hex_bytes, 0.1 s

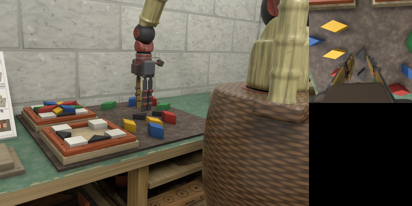R -38 254 1026, 0 100 1, -60 0 80, 43. Base. Camera 1186, 1 23 97, 100 -5 0

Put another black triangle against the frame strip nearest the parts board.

80280181B800800800AD4800800800
